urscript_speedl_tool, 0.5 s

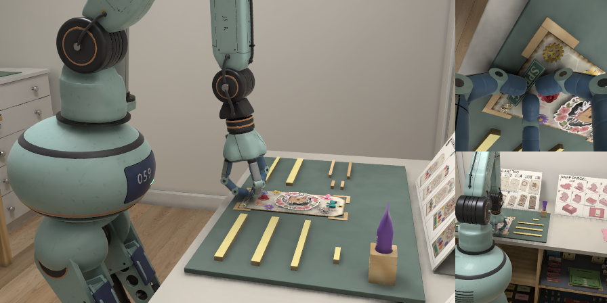R 45 425 1027, 14 99 -5, 97 -15 -20, 11, tips 0 -14 132, 12 7 133, -12 6 133. Base. Camera 446, -1 30 95, 100 2 0

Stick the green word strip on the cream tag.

speedl(in_tool([-0.002, -0.002, 0.001, 0.00, 0.01, 0.06]), a=5)
rq_move(234)
set_thumb([0.000, 0.000, 0.000])
set_index([0.000, 0.000, 0.000])
set_middle([0.000, 0.000, 0.000])
set_base([0.000, 0.000, 0.000])
